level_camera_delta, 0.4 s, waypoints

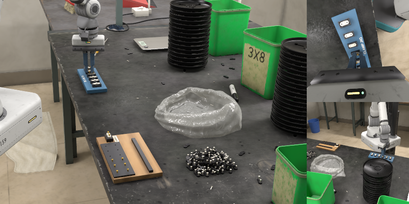R -213 578 1536, 0 100 -1, -100 0 -9, 9. Camera 1385, 1 42 91, 100 -3 0

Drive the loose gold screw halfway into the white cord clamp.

R500500500500426500501
